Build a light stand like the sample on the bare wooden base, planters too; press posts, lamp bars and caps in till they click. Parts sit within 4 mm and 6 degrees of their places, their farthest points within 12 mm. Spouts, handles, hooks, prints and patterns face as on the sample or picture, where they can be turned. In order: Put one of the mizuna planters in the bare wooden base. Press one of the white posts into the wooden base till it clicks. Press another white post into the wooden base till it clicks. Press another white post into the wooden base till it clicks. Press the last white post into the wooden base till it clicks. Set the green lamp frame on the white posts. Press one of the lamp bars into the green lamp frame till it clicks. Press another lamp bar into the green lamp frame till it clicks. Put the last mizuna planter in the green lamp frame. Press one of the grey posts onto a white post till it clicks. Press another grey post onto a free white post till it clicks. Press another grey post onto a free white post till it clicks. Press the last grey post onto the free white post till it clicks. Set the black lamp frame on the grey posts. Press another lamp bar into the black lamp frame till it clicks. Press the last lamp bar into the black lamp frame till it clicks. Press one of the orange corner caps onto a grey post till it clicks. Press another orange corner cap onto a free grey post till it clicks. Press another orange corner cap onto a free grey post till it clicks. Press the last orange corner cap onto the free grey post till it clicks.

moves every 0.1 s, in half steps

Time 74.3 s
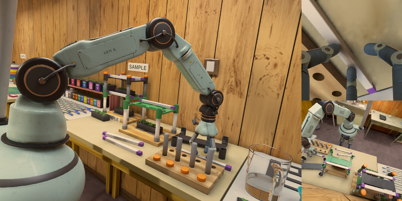C511 R570594440500600499599500489045t500470646i526515647m474515646e506477416

R494504535
R497506525
R498502513m499501501
R496484505
R497466500
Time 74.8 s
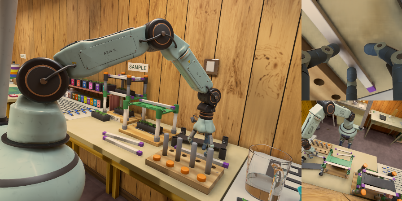C511 R569591445500600500599500489045t500470646i526515647m473516647e505477418

R494466491
R489480482m501500499
R488502479
R490516483
R494514491
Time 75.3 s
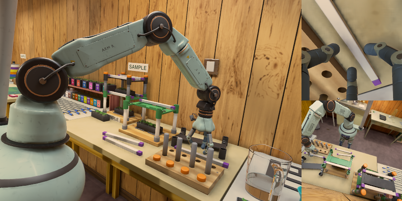C511 R566590441499600500599501489045t500470646i526515647m474515646e504473416

R498506496
hold
hold
R500514503
R500528503498498499500
R500532503
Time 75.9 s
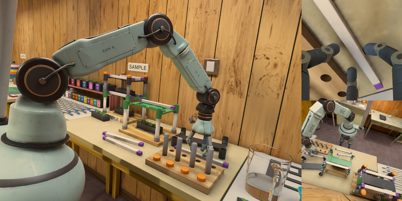C511 R566593441500600499599500490045t500470646i526515647m474516646e505475417

R499528502501500498500
R499518502
hold
hold
hold
Rt500509500i490494500m508495500
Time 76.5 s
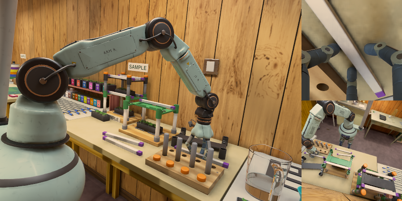C511 R566597441500600500599500490045t500470646i526515647m474516646e506477417

hold
hold
Rm503498500
Rt500503500i496497499m502499500
Rt500504500i494496498m504498500
Rt500505499i492495497m505498499
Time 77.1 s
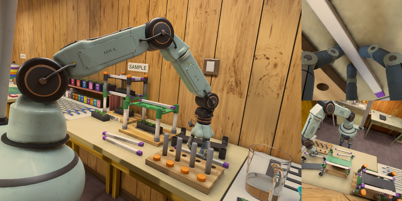C511 R566597441500600500599500490027t500478647i518511647m481511647e505477417

Rt500505499i491494497m506498499
Rt500505498i491494496m506498498
Rt500505497i490493494m506498497
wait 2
R500472500
R499444502
R490426507
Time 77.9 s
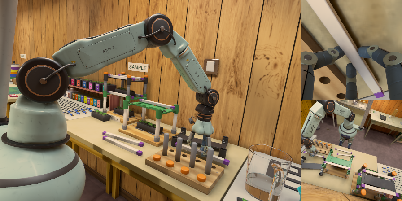C511 R566591441500600500599500490025t500479646i517510647m481510647e504473416

R482422514
R473412523
R467404528
R463402527
R462402529
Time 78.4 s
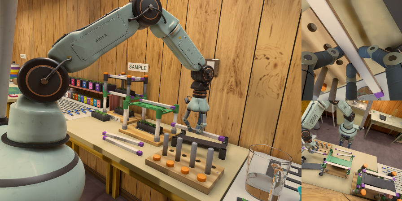C511 R559567447501600500599499490025t500479646i517510647m481510647e492457415

R462406532
R457412535499502502500
R443436547
R427464558
R420482565
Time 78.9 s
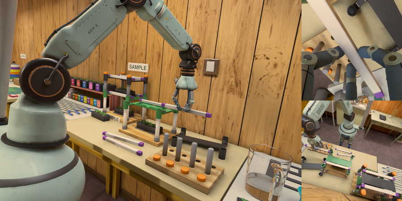C511 R544548459501600499599499489025t500479646i517510647m481510647e479447416

R416490567500502500500
R416496567
R416494567
R415494569502502501500
R416494567
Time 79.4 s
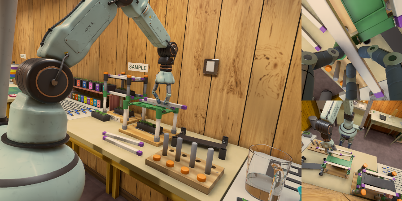C511 R521546477501600499599499487025t500479646i517510647m481510647e468443421

R418496564
R425498559
R440504548500502500500
R456512537
R469524525
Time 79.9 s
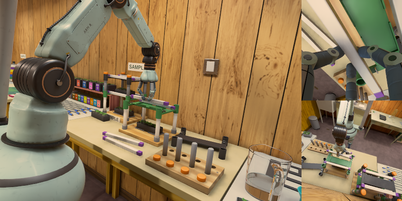C511 R503547492502600499599498486025t500479646i517510647m481510647e462444426

R482532514
R491524506
hold
hold
hold
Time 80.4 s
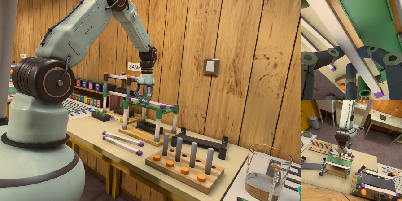C511 R500551494501600500599499486025t500479646i517510647m481510647e462445429

R503506500499498502500
R504512501498496503500
R503516500498496503500
R500518500
R500514500
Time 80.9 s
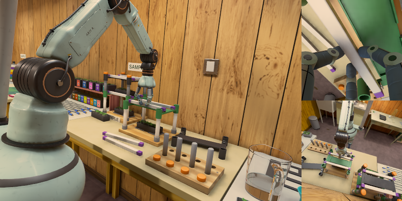C511 R501555494500600498599500488025t500479646i517510647m481510647e463447431

R500510500
R500506500
Rt500498501i498500500m499504501
Rt500497502i497500500m497507502
Rt500496503i496499500m497509503
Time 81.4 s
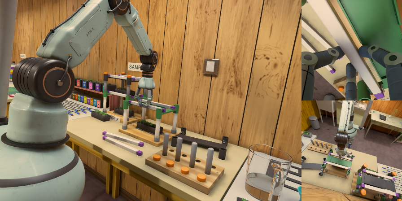C511 R501556494500600498599500488026t500479647i518511647m482509646e463448431

Rt500498501m498505502
Rt500500499i499499499m500501500
Ri502500499m500498498
Rt500498499i504501499m498500499
Rt500496500i505502500m496502500
Rt500495500i505503500m496503501
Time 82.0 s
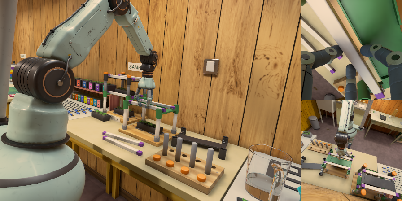C511 R501556494500600498599500488034t500475647i522513647m478511646e463448431

Rt500497500i503502500m498503500
Rt500499500
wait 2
R500496500i499500500
R502480501501502498500
R505466504
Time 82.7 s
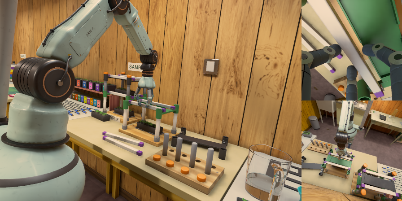C511 R501554494500600499599500488038t500473647i524514647m477513646e463447430

R512474514502504501500
R518492523502504501500
R514514518
R505526506
R500530500
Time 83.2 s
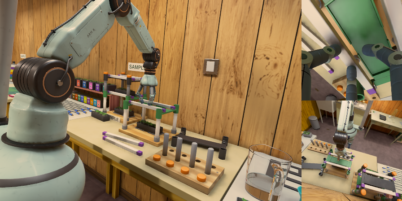C511 R503552497500600500599500486038t500473647i523514647m477513646e464449432

R501540498
R503542500
Rt500501500i497498498m501499501
Rt500505499i492495496m506496499
Rt500510498i486492494m512493497
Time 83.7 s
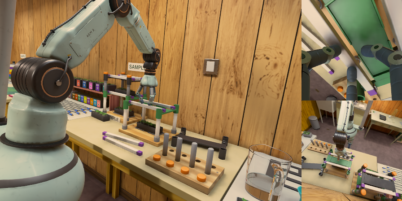C511 R503553497499600500599501485036t500473645i520512645m477514644e465450433

R500536500t500513496i486492493m515491495
R503518500t500503500i499499499m504497499
R508494499t500483504i522512506m481510505
R503470502501498496500t500470504i535520507m467518506
R488452506501494496500t500473501i530517503m472516503
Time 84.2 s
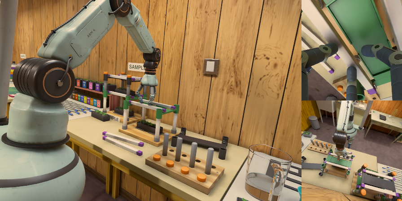C511 R504551498499600500599501486055t500461647i529517647m470517647e464448431

R470454510501490496500t500485500
R458468516502488497500
R449484522502484497500t500499500i503502500
R441498526502480497500
R424506533504474495500
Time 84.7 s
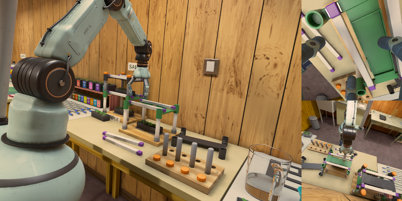C511 R492544503502600502600498499091t500446647i546527647m454527647e457444430

R407512539505470494500
R402514542505468494500
R399514543505468494500
R401516544504468495500
R402520542504468495500
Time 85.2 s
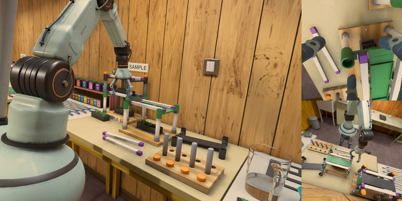C511 R466547514507600507595491528091t500446646i546527647m454527647e447445434

R406534540505470494500
R410550538505472494500
R416560537502472494500
R421566534502474494500
R421568534502474494500
